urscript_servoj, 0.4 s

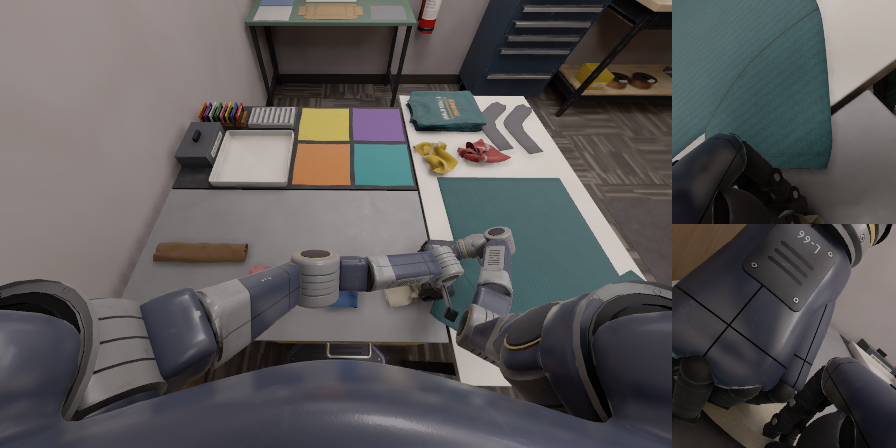R joints 53 24 -24 49 57 -106 -126, 363 -280 789, 0 36 -93, 0 93 36, 0, tips 15 34 125, 24 47 125, 5 49 124, -10 43 56, -22 42 51. L joints -53 51 -52 29 45 -55 -15, 267 -280 790, 0 35 -94, 0 94 35, 0, tips 13 -37 124, 27 -48 125, 2 -50 124, -10 -43 56, -22 -42 51. Torso joints 686. Base. Head 0 60. Camera 99 -2 1530, 50 0 -87, 0 -100 0
servoj([0.9257, 0.4144, -0.4203, 0.8467, 0.9881, -1.8489, -2.1991]) # right
rq_move(255) # right
set_thumb([0.015, 0.034, 0.125]) # right
set_index([0.024, 0.047, 0.125]) # right
set_middle([0.005, 0.049, 0.124]) # right
set_ring([-0.010, 0.043, 0.056]) # right
set_little([-0.022, 0.042, 0.051]) # right
servoj([-0.9282, 0.8870, -0.9072, 0.5041, 0.7770, -0.9645, -0.2609]) # left
rq_move(255) # left
set_thumb([0.013, -0.037, 0.124]) # left
set_index([0.027, -0.048, 0.125]) # left
set_middle([0.002, -0.050, 0.124]) # left
set_ring([-0.010, -0.043, 0.056]) # left
set_little([-0.022, -0.042, 0.051]) # left
set_torso([0.686])
set_base([0.000, 0.000, 0.0000])
set_head([0.0017, 1.0477])

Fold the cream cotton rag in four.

servoj([0.9275, 0.4110, -0.4217, 0.8484, 0.9785, -1.8366, -2.2030]) # right
set_thumb([0.018, 0.064, 0.112]) # right
set_index([0.020, 0.036, 0.119]) # right
set_middle([0.005, 0.039, 0.118]) # right
set_little([-0.021, 0.041, 0.052]) # right
servoj([-0.9312, 0.8827, -0.9021, 0.4945, 0.7816, -0.9446, -0.2699]) # left
set_thumb([0.018, -0.064, 0.113]) # left
set_index([0.020, -0.037, 0.120]) # left
set_middle([0.005, -0.039, 0.118]) # left
set_ring([-0.010, -0.044, 0.056]) # left
set_little([-0.021, -0.041, 0.051]) # left
set_head([0.0040, 1.0473])
